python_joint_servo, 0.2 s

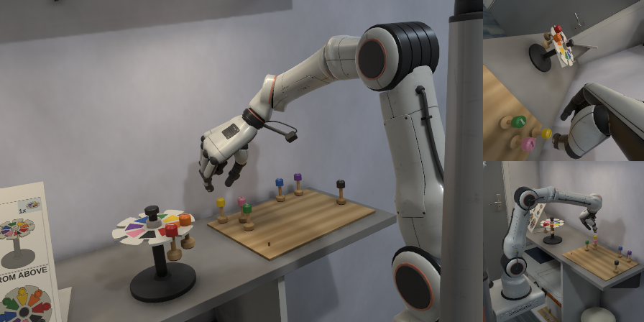R joints 9 9 97 29 71 -147, 668 52 133, 49 -1 -87, 2 100 0, 19, tips 21 38 176, 22 95 178, 9 61 105, -14 58 94, -30 56 85. Torso joints 375. Base. Camera -257 548 469, 82 -51 -26, -55 -83 -10
arm.servo_j([0.159, 0.164, 1.687, 0.498, 1.246, -2.572])
arm.gripper.move(0.019)
arm.move_thumb(0.021, 0.038, 0.176)
arm.move_index(0.022, 0.095, 0.178)
arm.move_middle(0.009, 0.061, 0.105)
arm.move_ring(-0.014, 0.058, 0.094)
arm.move_little(-0.030, 0.056, 0.085)
torso.move(0.375)
base.move(0.000, 0.000, 0.000)

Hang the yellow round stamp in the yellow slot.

arm.servo_j([0.169, 0.197, 1.668, 0.495, 1.247, -2.597])
arm.move_index(0.021, 0.094, 0.178)
arm.move_middle(0.009, 0.062, 0.105)
arm.move_ring(-0.014, 0.058, 0.093)
